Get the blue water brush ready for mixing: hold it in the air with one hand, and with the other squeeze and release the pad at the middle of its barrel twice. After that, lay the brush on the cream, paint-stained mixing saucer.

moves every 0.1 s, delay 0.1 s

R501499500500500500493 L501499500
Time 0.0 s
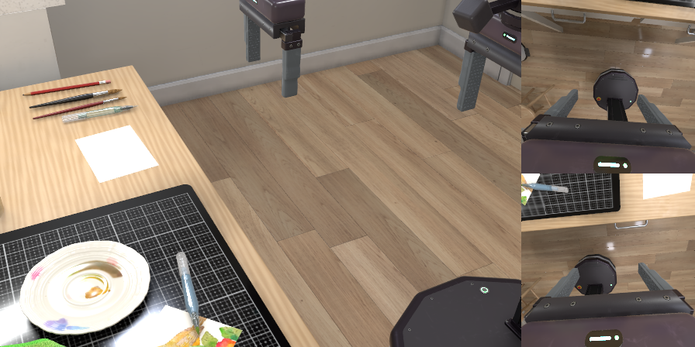C536 R505607454500600500458500591110e585556497 L568594395500600500458500591110e656556406

R498498496499497501500 L499498499499501501500
R493497489499494502486 L495495498498504502500
R488496480498490503500 L491491496496507504500
R483495473497485505493 L486487493493509505500
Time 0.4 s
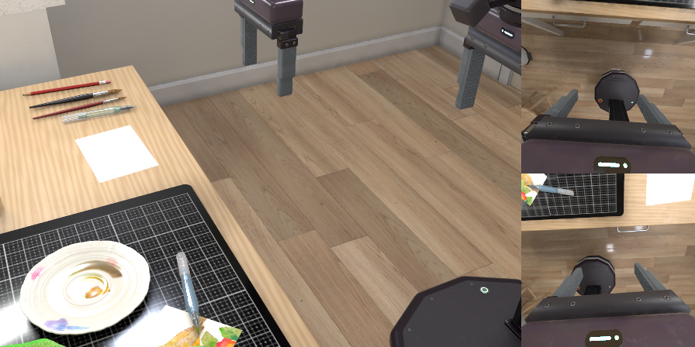C536 R502606449498600498450500587096e583555494 L566592394497600497463502593110e655556404

R481494470496483505500 L485486492492511506500
R481493469496482505493 L485486492492513507500
R482492469496482505500 L485486493492513507500
R482491469496482505493 L485485494492512507500
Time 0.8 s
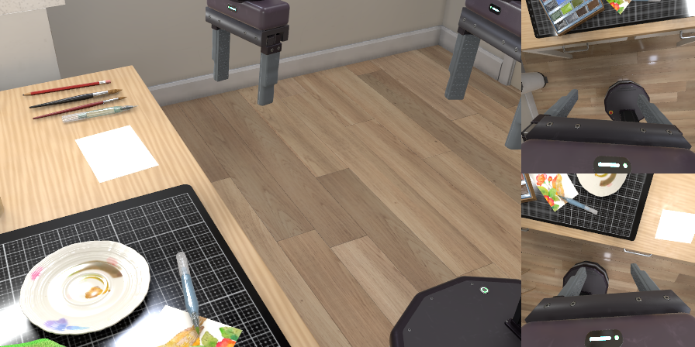C536 R493603435492599491429500570082e576552487 L558586391486598486480511597110e653556395

R483490470495483504500 L486486494492512507500
R483489470495483503493 L486487494492513507500
R484488471495482503500 L486487494492513507500
R485487472494482503493 L486487494492512507500
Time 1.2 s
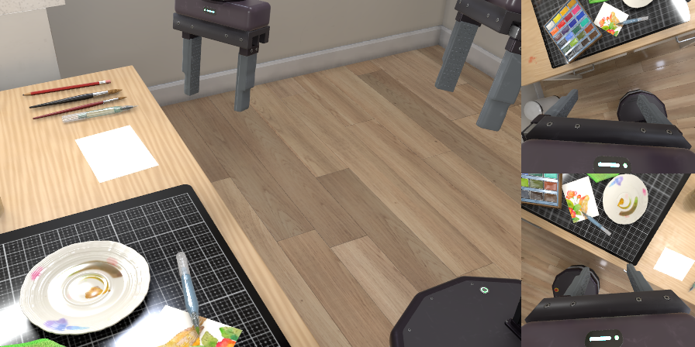C536 R486599422491598482413501549068e568547479 L552580388472594478498522597110e651555386

R487485473494483503500 L486486494492512507500
R489483473493483502493 L486486495491512506500
R490481475492483501500 L486486495491512506500
R491479477492484501493 L486486495492513507500
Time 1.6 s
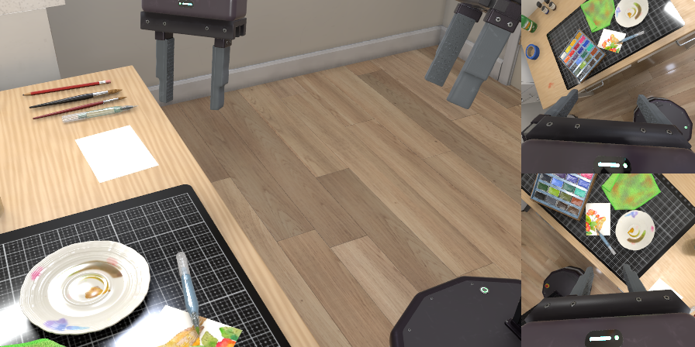C536 R480592410495595470403502524054e561540472 L545574385459587472512535593110e649553375

R492476479491484501500 L486486495492513507500
R495473479490484501493 L486486496492512507500
R497471481489485500500 L485485496492512507500
R498469483489485500500 L484485495492513507500
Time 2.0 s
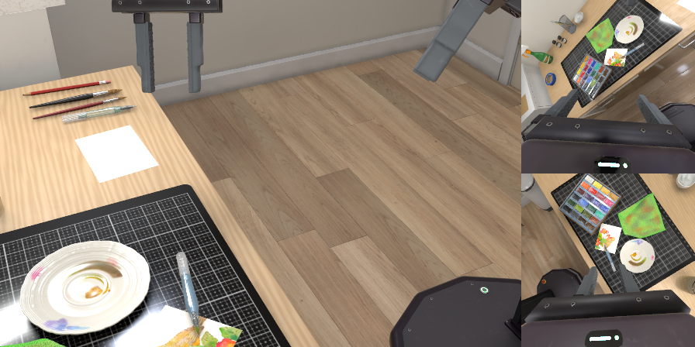C536 R477581400503590456400503500040e555531466 L538568382445578471525548584110e647547363

R500467484488486500500 L484484495492513507500
R501466486488487500500 L484484496492512506500
R502470488489488500500 L486486497494510505500
R502476492491491500500 L490489497496507504500
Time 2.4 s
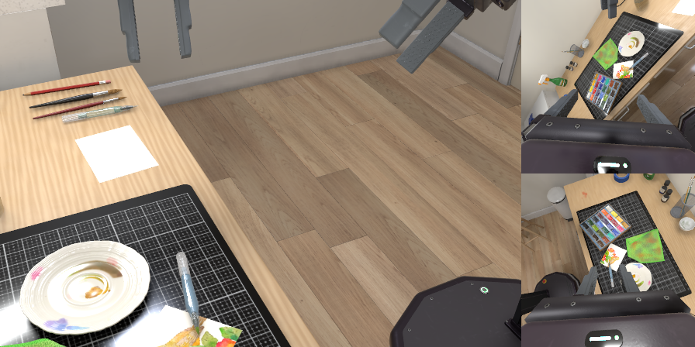C536 R476568393513581443402501479040e549523462 L531562380433570474534560572110e644539351

R502485497494495500500 L495493499497504503500
R502493500
hold
hold
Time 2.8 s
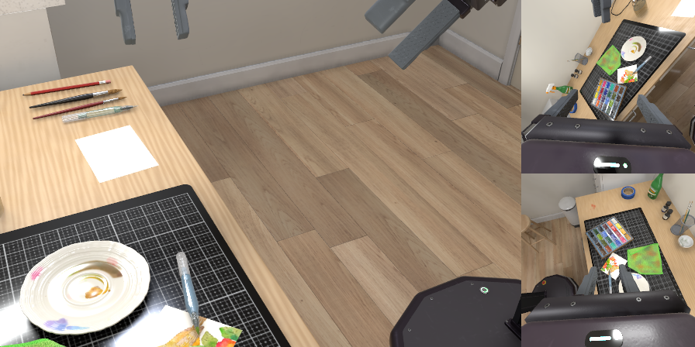C536 R477564392516578439403500474040e548521461 L529560379431567474535563570110e643536348

hold
hold
R501499502
R502498504 L501499503
R502498504
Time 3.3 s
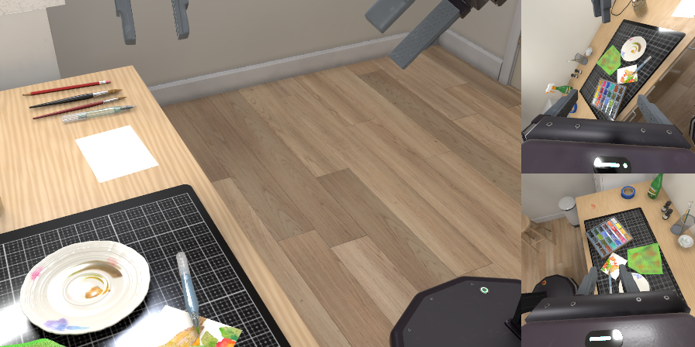C536 R477564392516578439403500475040e549521461 L529560379431567474535563570110e643536348

hold
hold
L500499501
hold
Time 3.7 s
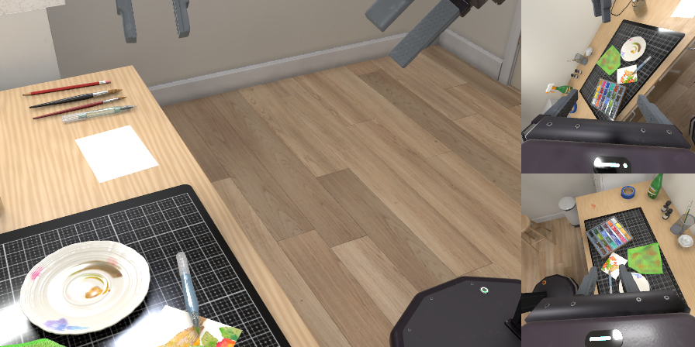C536 R477564392516578439403500475040e549521461 L529560380431567474535563570110e643536348

R502501502 L501501501
R502504502e496502502 L501505501e497505500
R502508502e496507502 L501509501e497512501
R501512501e496511501 L501513502e497517503
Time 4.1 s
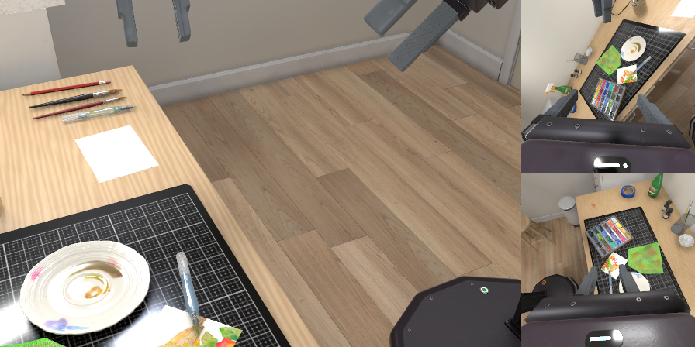C536 R477566392516578439403500475040e549523461 L529562380431567474535563570110e643538348

R501515501e496513501 L501516502e498519503
R502518501e496516502 L501519501e498520501
R502521502e496518503 L501522501e498519499
R501525502e496518503 L501525501e497516496
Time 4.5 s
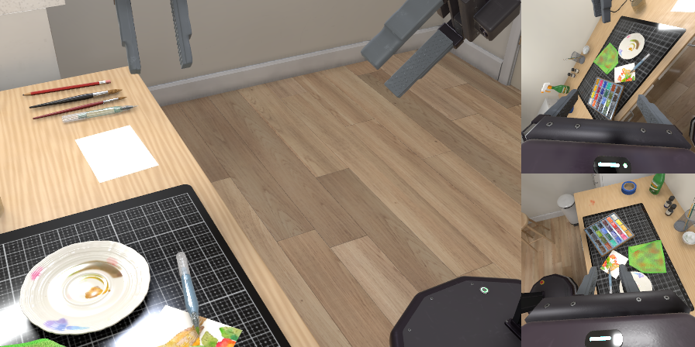C536 R477575392516578439403500475040e548531461 L529571380431567474535563570110e643546348

R501522502e496518503 L501523501e497518498
R502520502e496518502 L500520501e498521501
R502519502e496517502 L500519502e498522502
R502518502e496516501 L501518502e498522502
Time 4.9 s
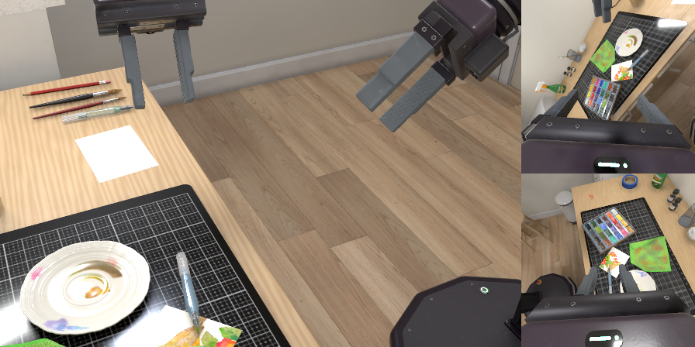C536 R477585392516578439403500475040e548540461 L529581380431568474535562570110e643553347

R501518501e496516501 L501518501e498521501
R501517501e496516501 L501518501e498522502
R502519501e496517502 L501520501e498522501
R502518502e496518502 L501519501e498523502
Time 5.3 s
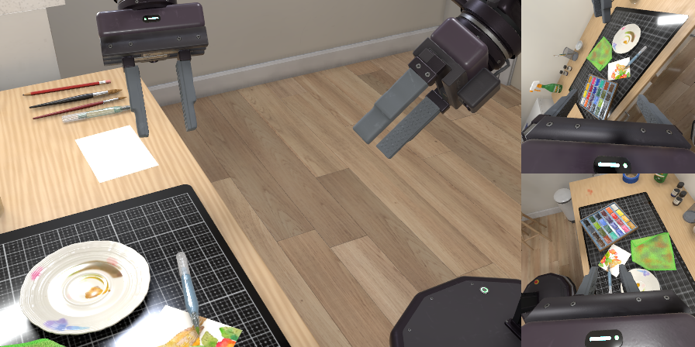C536 R477594392516578439403500475040e548549461 L529590380431567474535562570110e643562347

R502519502e497518501 L501520501e498523502
R501519502e497518501 L501520501e498523502
R501520501e496518502 L501521501e498522501
R501521501e496518502 L500521501e498521501
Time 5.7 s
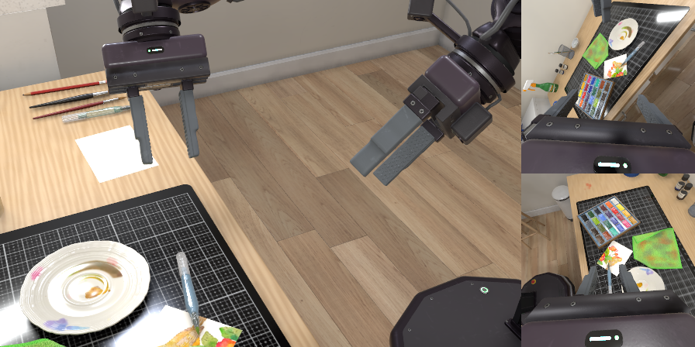C536 R477603392516578439403500475040e548558461 L529599380431567474535563570110e643572347

R502520501e497518502 L500521501e498521501
R502518502e497518501 L501519501e498522502
R501519502e497518502 L501519501e498522502
R501519501e496517502 L501519502e498522502
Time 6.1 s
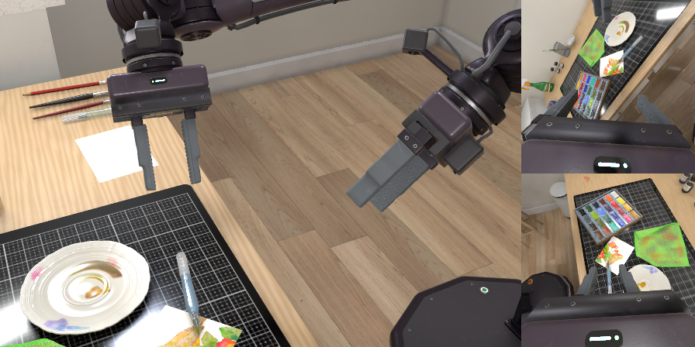C536 R477612392516578439403500475040e548567461 L529608380431567474535563570110e643580347

R501518501e496517501 L501518501e498523502
R501520502e497519502 L501521501e498522501
R502521502e497519502 L501522501e499522501
R502518501e497518501 L500519501e499523503
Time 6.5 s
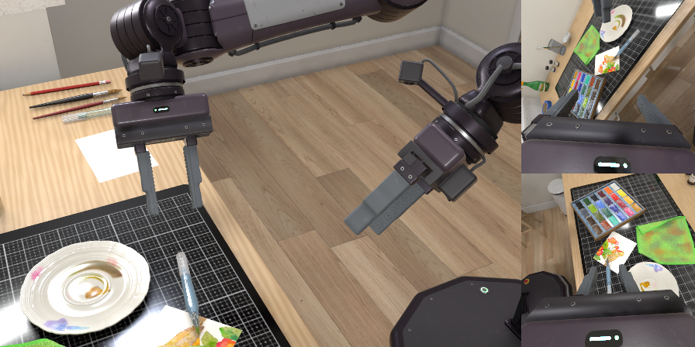C536 R477621392516578439403500475040e548576461 L529617380431567474535563570110e643590346

R502519501e497517501 L500519501e498522502
R501519501e497517502 L501519501e498521501
R501518502e497517501 L501518501e498522502
R501518502e497517502 L501519501e498521501
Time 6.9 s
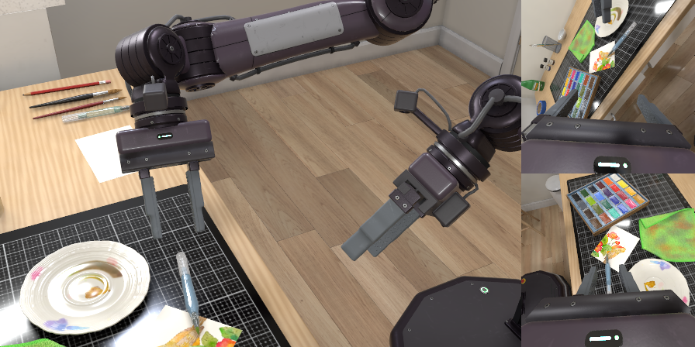C536 R477630392516578439403500475040e548585461 L529626380431567474535563570110e643599347

R502518501e497517502 L501519501e498521501
R501519501e497517502 L501519501e498521501
R501519501e497517501 L500520501e498522502
R502517501e497517501 L500518501e499523503
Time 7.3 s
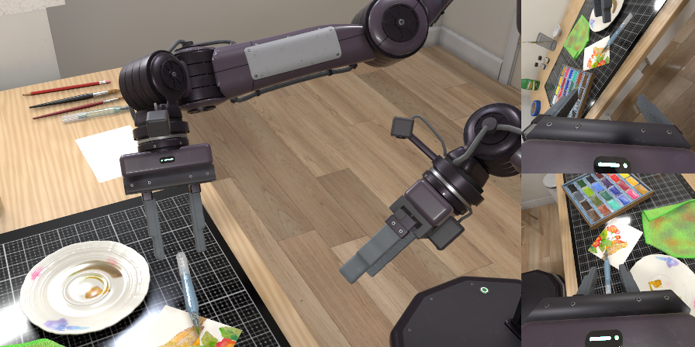C536 R477639392516578439403500475040e548594461 L529635380431567474535563570110e643607347

R502514501e497516500 L501514501e499525505
R501510502e498514500 L501510501e499523506
R501506502e497508500 L501507501e498515505
Re497502501
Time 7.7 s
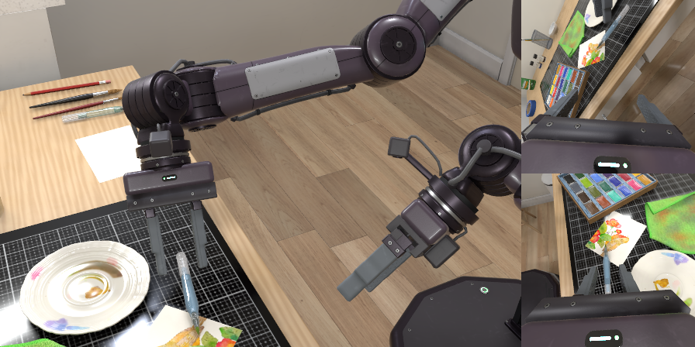C536 R477644392516578439403500475040e548600461 L529639380431567474535563570110e643615348

hold
L500500501
hold
R501500501
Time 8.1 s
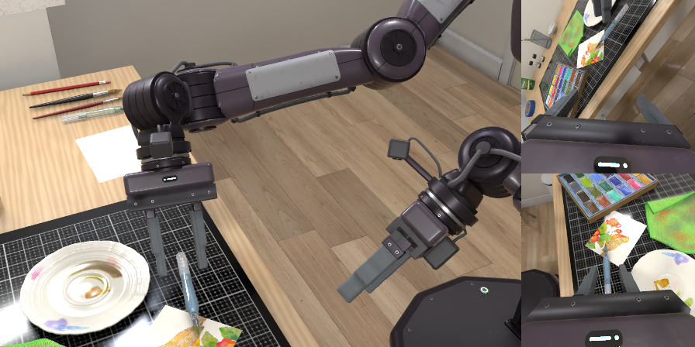C536 R477644392516578439403500475040e549601461 L529640380431567474535563570110e642616348

hold
R502501505
R502504509
R503511509
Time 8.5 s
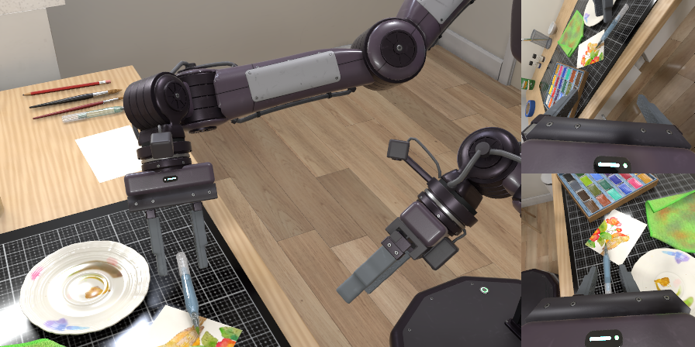C536 R477645394516578439403500475040e549602461 L529640380431567474535563570110e643616348

R502517506500501500500
R501517504
R501512502
R501506501
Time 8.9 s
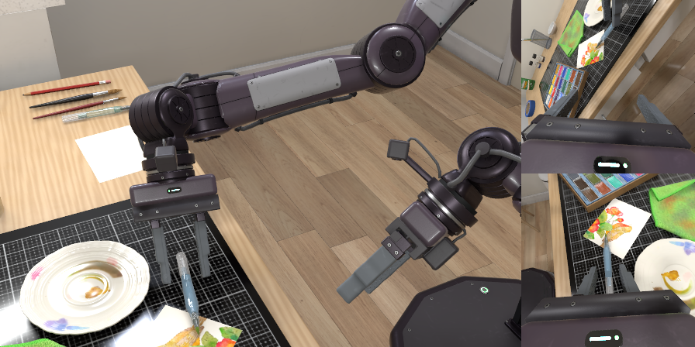C536 R477652395515578439403500476040e549604463 L529640380431567474535563570110e643616348

hold
hold
R502499501500500500468
hold
